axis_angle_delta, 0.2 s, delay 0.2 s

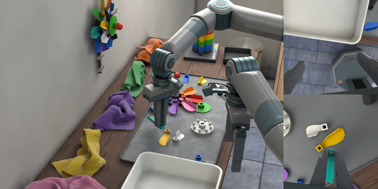R 692 -156 63, 1 0 -100, 82 57 1, 15. L 492 232 227, 0 0 -100, 0 -100 0, 128. Camera 720 1313 1048, 2 -86 -51, -100 -3 0

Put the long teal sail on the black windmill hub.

right position: -1.2 -13.7 0.1; rotation: 0.00 0.01 1.00 31.0; gripper: 0.0
left position: 0.0 0.0 0.0; rotation: 0.79 -0.60 -0.08 0.1
